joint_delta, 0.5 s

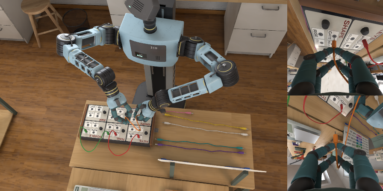R joints 123 31 -99 96 102 -56 -64, 546 10 291, 49 46 -74, -68 73 1, 1, tips 19 -7 131, 19 11 131, -19 6 130, -19 -5 130. L joints 122 43 -123 119 -67 34 80, 440 24 115, 17 -57 -80, 96 30 -1, 1, tips 18 5 131, 19 -12 131, -19 -6 130, -19 5 130. Torso joints 645. Base. Camera 965 296 1383, -45 -19 -87, -26 96 -8

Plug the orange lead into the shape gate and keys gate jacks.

R500500500500500500500499t500509496i500486494m500489494r500511494 L503478491494488507518499t500491496i500514494m500511494r500489494
